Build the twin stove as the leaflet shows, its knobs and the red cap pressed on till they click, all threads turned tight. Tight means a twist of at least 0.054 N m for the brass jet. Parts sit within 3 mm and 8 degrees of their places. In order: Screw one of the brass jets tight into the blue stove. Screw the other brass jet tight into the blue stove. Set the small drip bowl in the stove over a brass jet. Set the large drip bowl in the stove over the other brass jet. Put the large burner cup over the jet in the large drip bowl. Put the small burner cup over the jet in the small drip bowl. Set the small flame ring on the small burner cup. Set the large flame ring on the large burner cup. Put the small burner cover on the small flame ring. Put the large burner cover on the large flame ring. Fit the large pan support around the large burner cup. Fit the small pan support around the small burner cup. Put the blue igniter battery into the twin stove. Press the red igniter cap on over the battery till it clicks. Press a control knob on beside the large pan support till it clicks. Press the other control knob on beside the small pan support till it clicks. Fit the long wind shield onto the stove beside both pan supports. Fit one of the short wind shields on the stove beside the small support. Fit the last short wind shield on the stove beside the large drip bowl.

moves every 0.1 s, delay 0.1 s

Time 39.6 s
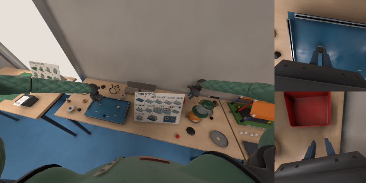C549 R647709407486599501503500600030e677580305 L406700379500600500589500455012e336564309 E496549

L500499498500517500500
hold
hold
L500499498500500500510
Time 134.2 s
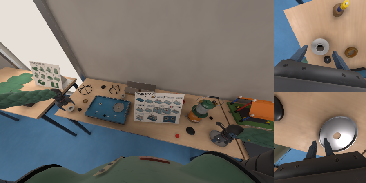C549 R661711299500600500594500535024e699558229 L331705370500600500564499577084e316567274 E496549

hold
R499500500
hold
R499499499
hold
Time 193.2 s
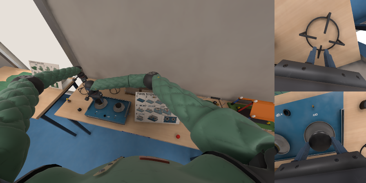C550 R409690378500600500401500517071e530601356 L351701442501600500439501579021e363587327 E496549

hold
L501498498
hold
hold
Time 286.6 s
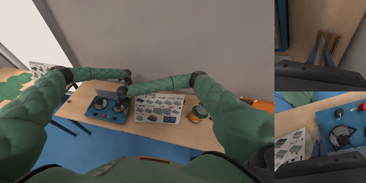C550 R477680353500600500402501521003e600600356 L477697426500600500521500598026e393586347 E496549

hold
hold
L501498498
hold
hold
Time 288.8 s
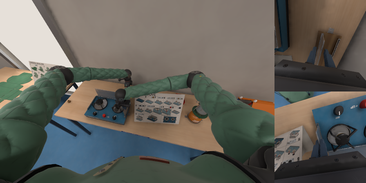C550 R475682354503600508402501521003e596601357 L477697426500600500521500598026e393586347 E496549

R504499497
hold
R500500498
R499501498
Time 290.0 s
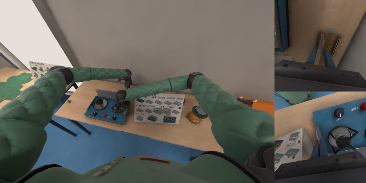C550 R475685352501600505402500521003e597602356 L477697426500600500521500598026e393586347 E496549

R501502501497500501500
R501502501
R501502501499500500500
R501502500499500500500
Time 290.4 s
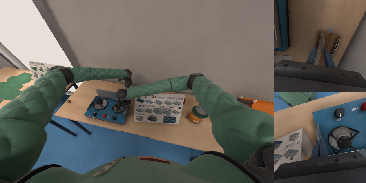C550 R476686353500600501402499521003e598603355 L477697426500600500521500598026e393586347 E496549

hold
hold
R500500499500500500540 L500498499500500500474
R500500499500500500540
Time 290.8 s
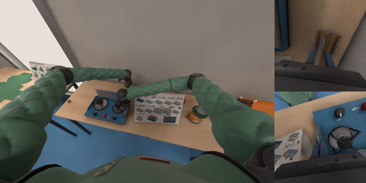C550 R476687353500600500402500521003e598604356 L477697426500600500521500598024e393586347 E496549

R500500499500500500540
R500500499500500500540
R500499499500500500540
R501499499500500500527
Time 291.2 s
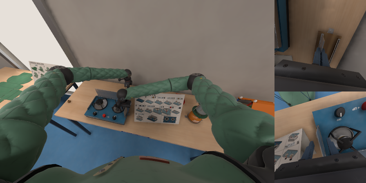C550 R476687353500600500402500521043e598604355 L477696426500600500521500598002e393586347 E496549

hold
hold
hold
hold
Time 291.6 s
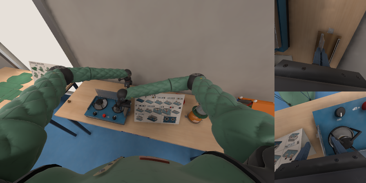C550 R476687353500600500402500521070e598604355 L477696426500600500521500598002e393586347 E496549

R500498499
R500495499 L501496499
R500491499 L501491499
R500483499 L500482499
R501474498 L497474498501499500500
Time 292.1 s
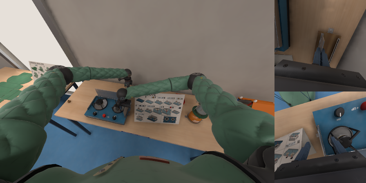C550 R476684353500600500402500521070e599602356 L477693425500600500521500598002e392584347 E496549

R506462499 L485468494501494500500
R513452499 L468467489501488500500e472484491
R525445500 L450471489500483500500e463486485
R535443499 L439476491500480499500e458488480
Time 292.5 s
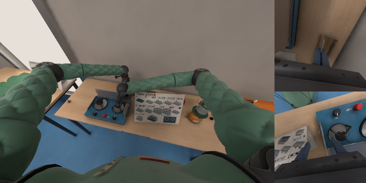C550 R481666353500600500402500521070e605592357 L465682422499600502506498600002e379576342 E496549

R542445500 L435482497500478499500e462494479
R546446501 L432484501500477500500e466496479
R546452501 L435487503499477500500e472497481
R545457501 L432488504499477500500e473498480
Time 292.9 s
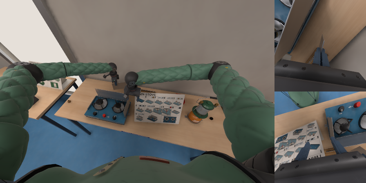C550 R499645354499600500402499521070e624579353 L439676423500600502475498597002e362572332 E496549

R535468500 L432489503500477500500e476499482
R522478499 L433489500500477500500e477497481
R510490498 L433490494500477500500
L434491487500477500500
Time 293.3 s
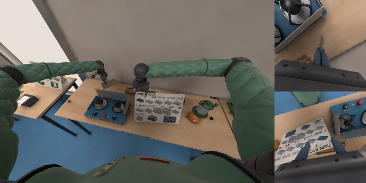C550 R509635355499600500402499521070e634572349 L410671423500600501444499583002e348569321 E496549

L439493475500477500500e470499468
L446493463500476500500e469496465
R502499499 L458495451500477500500e468496460
L467499441500476500500e469498457
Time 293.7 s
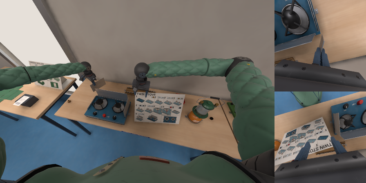C550 R509635354500600500402500521070e635572349 L390670411499600501422499563002e337567308 E496549

L479504437500477500500e473501458
L486508436500478500500e477502460
L493513439499480500500e482506465
L497516447499482499500e487507472
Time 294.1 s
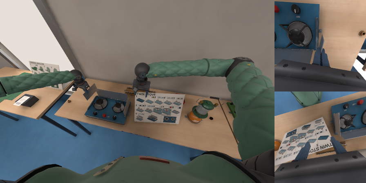C549 R509635355500600500402500521070e635573349 L381673387499600501406498535002e324565288 E496549

L500518465500488499500e495506488
L501516484500495500500e501506501
L502509495
hold
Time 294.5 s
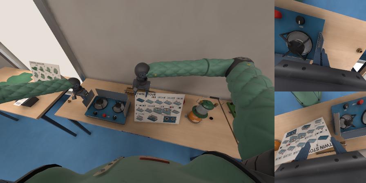C549 R510635356500600500402500521070e636573350 L381680375499600501402499521002e320567279 E496549

hold
hold
hold
hold
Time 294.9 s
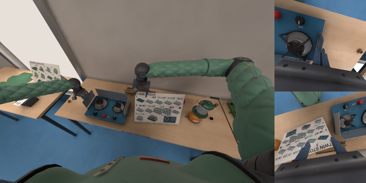C549 R509635355500600500402500521070e635573349 L381681374499600501402499521002e320567278 E496549

hold
R502499499
hold
hold
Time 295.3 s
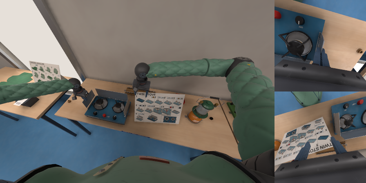C549 R510635355500600500402500521070e636573349 L381681374499600501402499521002e320567279 E496549

L501497499
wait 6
L502498499501499500500
L503499499502499499500
L503499498504500499500
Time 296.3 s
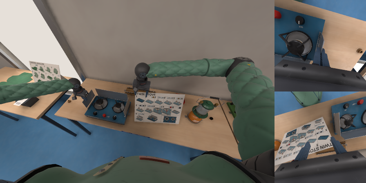C549 R510635355500600500402500521070e636573349 L381681374499600501402499520002e320567278 E496549

L503499498504500499500
L503499498504500499500
L504500499504500498500
R502499499 L504500499
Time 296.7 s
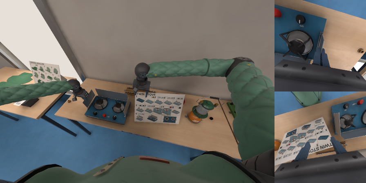C549 R510635355500600500402500521070e636573349 L382681374501600507402500520002e319568276 E496549

L503500499502500499500
hold
L502499498
L503499498
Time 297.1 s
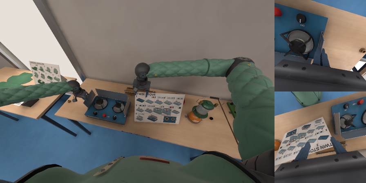C549 R510635355500600500402500521070e636573349 L382682374502600509402501520002e318568275 E496549

L504499498
hold
L504499499500500500500
hold
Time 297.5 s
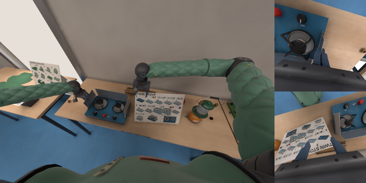C549 R510635355500600500402500521070e636573349 L383682374502600509402500521002e319568276 E496549

L502498499
L499498499
L498498500
L498499499
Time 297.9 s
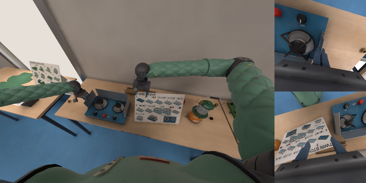C549 R510635355500600500402500521070e636573349 L383682374502600509402500521002e319568275 E496549

L501500498
L502501497
L502501496
L501501495
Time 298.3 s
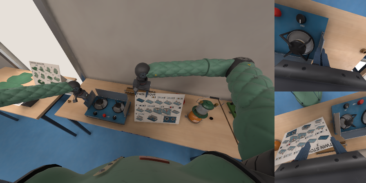C549 R510635355500600500402500521070e636573349 L383683374502600509402500520002e319569276 E496549

L500500495
L500499495499500500500
L501500498498500500500
L501501500497500501500
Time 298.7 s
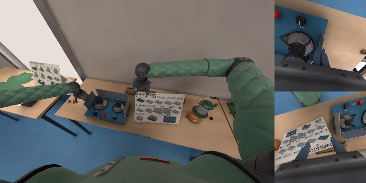C549 R510635355500600500402500521070e636573349 L383684372502600508402500521002e318569275 E496549

L502501501496500501500
L502501501497500501500
L502501502497500501500
L501501502498500500500
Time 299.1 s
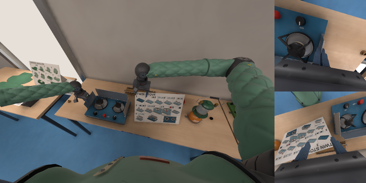C549 R510635355500600500402500521070e636573349 L383685373501600503402500521002e320570278 E496549

L501502501498500500500
L501502500
hold
hold
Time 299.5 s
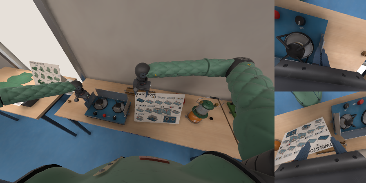C549 R510635355500600500402500521070e636573349 L383687374501600500402501521002e321570280 E496549

hold
L501500499501500500540
L501500499501500500540
L501499499500500500540
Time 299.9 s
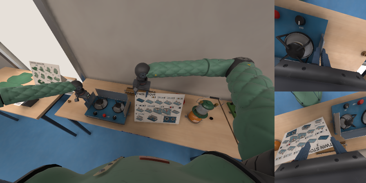C549 R510635355500600500402500521070e636573349 L383687374500600500402500521017e321570281 E496549

L501498499500500500540
L501498499500500500527
L501498499
hold
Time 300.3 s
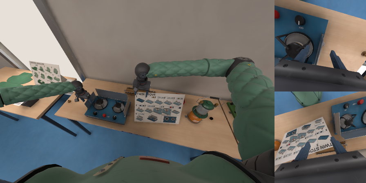C549 R510635355500600500402500521070e636573349 L383687374501600500402501521069e321571281 E496549

hold
L501497499
L501495499
L501490499
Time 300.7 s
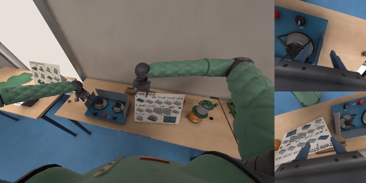C549 R510635355500600500402500521070e636573349 L383686374501600500402501521069e321570280 E496549

L501484498
L502477495e499492500
L504472488501500500500e496489494
L506471476
